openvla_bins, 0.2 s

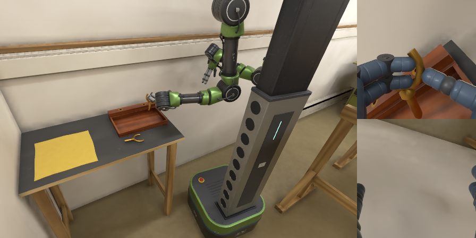R 232 -302 1466, -13 75 65, -61 45 -65, 126, tips 0 -75 146, 12 74 147, -12 74 147. L -148 -118 1191, -52 -28 81, 63 52 58, 7, tips 0 14 127, 12 -9 130, -12 -11 130. Base. Camera 1526, 7 -82 -57

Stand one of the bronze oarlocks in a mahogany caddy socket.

128 128 128 128 128 128 255 128 128 128 128 128 128 128 128 128 119 116 134 155 124 117 0 128 128 128 128 128 128 128 128 128 128 128 128
